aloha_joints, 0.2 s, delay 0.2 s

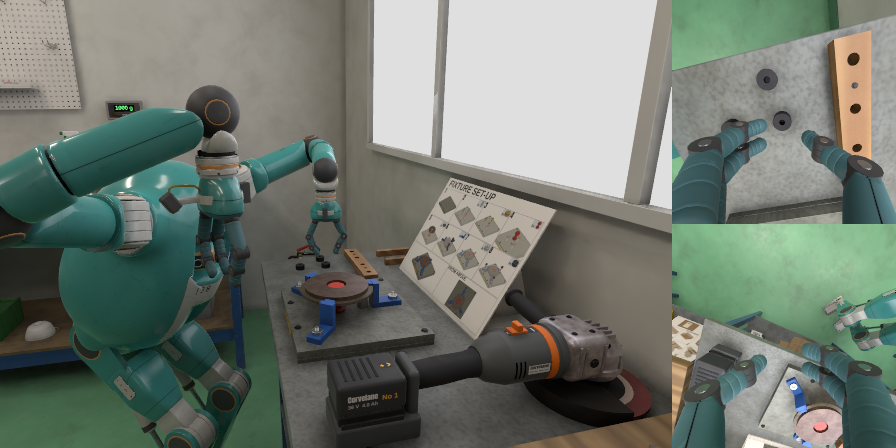R joints 127 105 -66 112 -64 110 77, 405 -368 220, 0 0 -100, -82 57 0, 37, tips 0 -28 145, 12 27 146, -12 27 146. L joints 124 91 -84 136 -76 82 84, 381 232 59, -1 0 -100, 97 23 -1, 38, tips 0 28 146, 12 -27 147, -12 -27 147. Torso joints 340. Base. Camera 730 -902 455, -26 93 -26, 96 27 -1
[2.157, 1.589, -1.463, 2.365, -1.333, 1.440, 1.461, 0.30, 0.000, 0.028, 0.146, 0.012, -0.027, 0.147, -0.012, -0.027, 0.147, 2.223, 1.829, -1.154, 1.950, -1.116, 1.923, 1.336, 0.30, 0.000, -0.028, 0.145, 0.012, 0.027, 0.146, -0.012, 0.027, 0.146, 0.340, 0.000, 0.000, 0.000]

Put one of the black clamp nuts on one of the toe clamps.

[2.142, 1.596, -1.468, 2.379, -1.356, 1.422, 1.475, 0.30, 0.000, 0.028, 0.146, 0.012, -0.027, 0.147, -0.012, -0.027, 0.147, 2.223, 1.829, -1.154, 1.951, -1.116, 1.923, 1.337, 0.30, 0.000, -0.027, 0.145, 0.012, 0.027, 0.146, -0.012, 0.026, 0.146, 0.340, 0.000, 0.000, 0.000]
